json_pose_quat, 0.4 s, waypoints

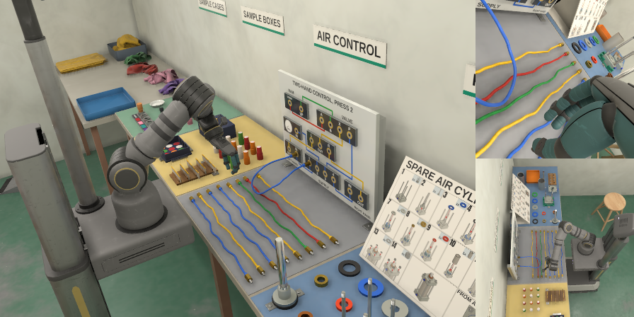R 399 121 123, 0 0 -100, 23 -97 0, 22, tips 13 22 104, 18 57 105, 4 56 106. Base. Camera -79 -1129 881, 33 82 -48, 89 -43 -12
{"arm": {"position": [0.399, 0.121, 0.123], "rotation": [0.002, -0.993, -0.114, 0.001], "gripper": 0.022, "thumb": [0.013, 0.022, 0.104], "index": [0.018, 0.057, 0.105], "middle": [0.004, 0.056, 0.106]}, "base": [0.000, 0.000, 0.000]}

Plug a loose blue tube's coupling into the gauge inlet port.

{"arm": {"position": [0.398, 0.154, 0.114], "rotation": [0.001, -0.988, 0.152, -0.001], "thumb": [0.013, 0.021, 0.104], "middle": [0.004, 0.057, 0.105]}}
